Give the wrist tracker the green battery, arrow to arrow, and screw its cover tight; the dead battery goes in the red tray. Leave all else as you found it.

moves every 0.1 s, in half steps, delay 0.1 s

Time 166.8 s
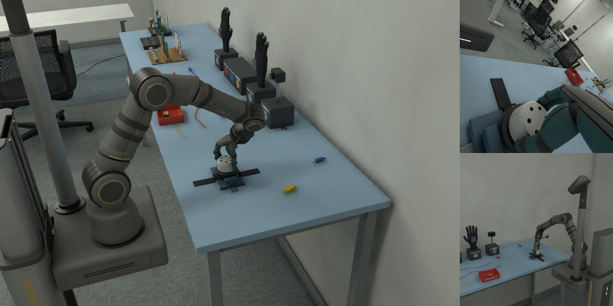C531 R490683541501600500434500575049t513508605i517570605m503569605e447598494

R498498499502606501500i500471493
R500498500502622501500
R500498500502628501500
R498498499500628500500
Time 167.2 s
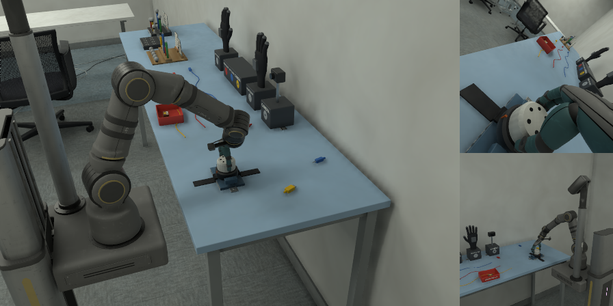C531 R490683541500600500493500600049t512507605i519570605m503569605e436592488

R498498499500624500500
R498498499500598500500
R498498499500572500500
R498498499500552500500
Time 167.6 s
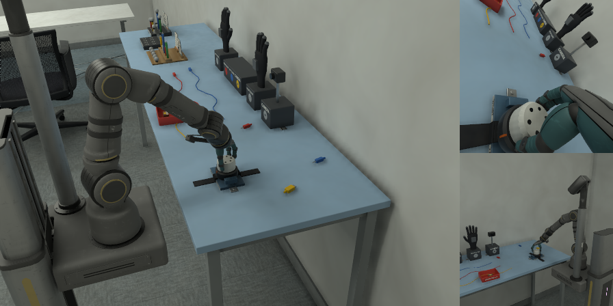C531 R490683541500600499552501585049t511508605i519570605m503569605e426589484

R498498499500544500500
R498498499500542500500
R498498499500540500500t507543485
R498498499500540500500
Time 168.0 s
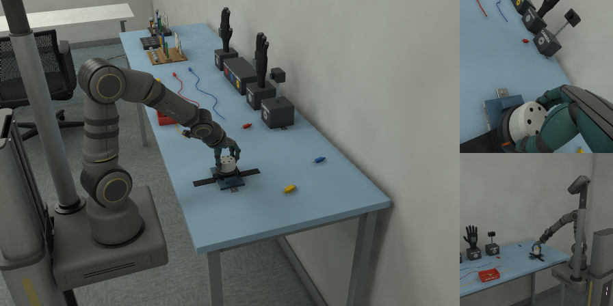C531 R490683541500600500572501569049t511508605i519570605m503570605e423588483

R498498499500538500500
R497498500500536500500
R499498502500536500500
R499498502498538499500
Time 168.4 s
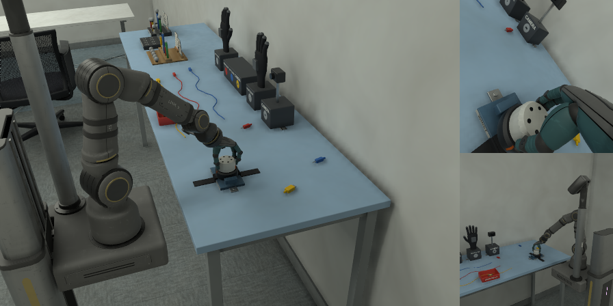C531 R490683541499600500585501552049t513508604i519571605m503570605e422588483

R500498500498538499500
R500498500498542499500
R500498500498566499500
R500498500498596499500
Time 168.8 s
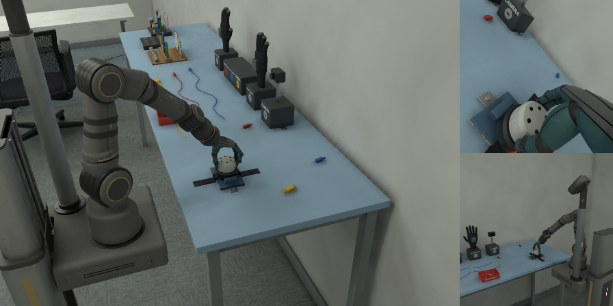C531 R490683540499600500596501528049t513508604i519571605m503570605e423589485

R502496501498618499500
R502496501500628497500
R500496503500630497500
R500496503498630499500e539536584
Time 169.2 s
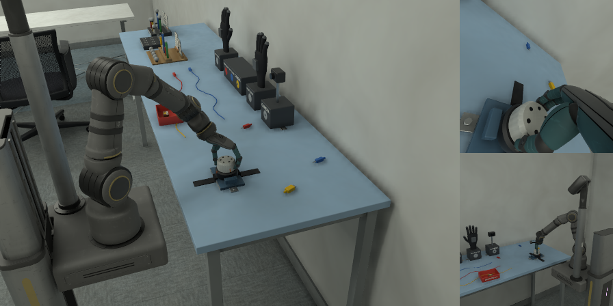C531 R490683540500600501591500460049t513508604i519570605m503569605e428591495

R502496501500630500500
R502496501500628500500
R502496501497614500500
R502496501497594500500
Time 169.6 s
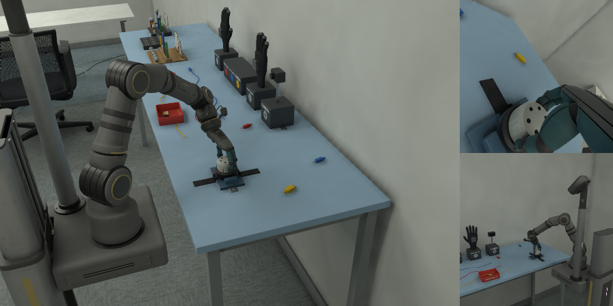C531 R490683541500600501541500409049t513508604i519570605m503569605e435599508

R502496501499568502500
R502496501500544500500
R502496501500526500500
R500496500500516500500
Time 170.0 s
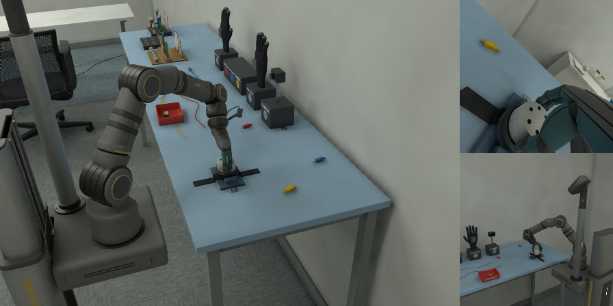C531 R490683541500600500511500401049t511508604i519570605m504570606e439603512

R501498498500498500500
hold
Rt508543486i497471493m500482495
hold
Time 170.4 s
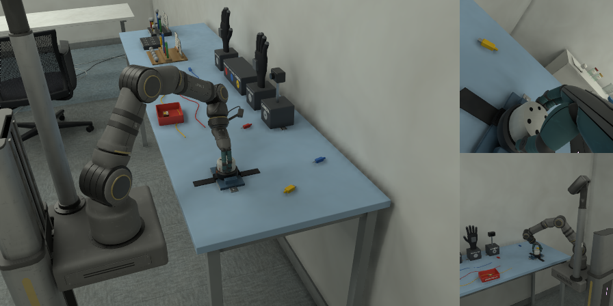C531 R490683541500600500512500401049t512508604i519570605m503570606e439603512

hold
R500498500500508500500
R500498500500516500500
R500498500500522500500
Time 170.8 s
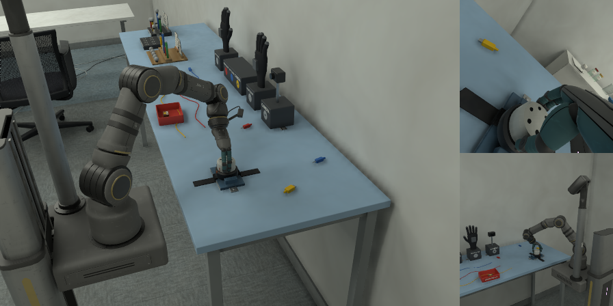C531 R490683541500600500509500400049t513508604i517570605m503570605e439603512

R500498500500524500500
R501498498500526500500
R501498498500526500500
R501498498500526500500
